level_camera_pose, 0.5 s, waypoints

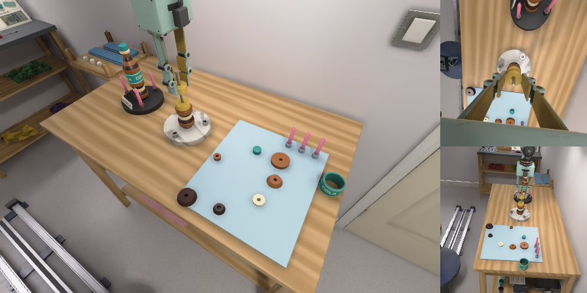R -139 363 568, -1 100 -1, 54 1 84, 47. Camera 567, -2 76 64, 100 3 0
R465591392499600499554501584047

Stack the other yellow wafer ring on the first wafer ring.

R465602392500600500554500584040
